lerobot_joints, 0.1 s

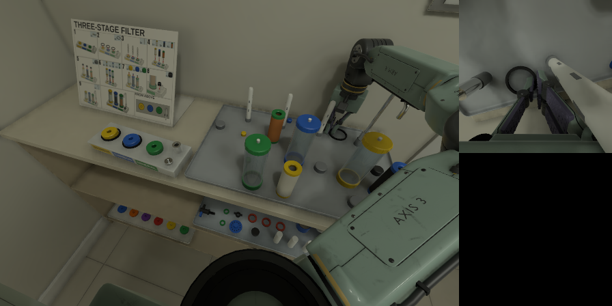R joints 49 114 -109 72 -61 81 -145, 823 -154 872, 0 0 -100, 31 95 0, 4. Torso joints 600. Base. Head 18 49. Camera 230 24 1326, 62 20 -75, 31 -95 0
{"j1.pos": 48.6, "j2.pos": 114.4, "j3.pos": -109.1, "j4.pos": 71.7, "j5.pos": -60.5, "j6.pos": 81.3, "j7.pos": -145.2, "grip.pos": 4, "t1.pos": 599.7, "forward.pos": 0.0, "left.pos": 0.0, "turn_left.pos": 0.0, "pan.pos": 17.9, "tilt.pos": 49.0}

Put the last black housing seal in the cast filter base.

{"j1.pos": 49.3, "j2.pos": 113.2, "j3.pos": -101.6, "j4.pos": 69.4, "j5.pos": -64.2, "j6.pos": 88.2, "j7.pos": -144.6, "grip.pos": 0, "t1.pos": 600.0, "forward.pos": -0.2, "left.pos": -0.1, "turn_left.pos": 0.0, "pan.pos": 17.9, "tilt.pos": 48.9}
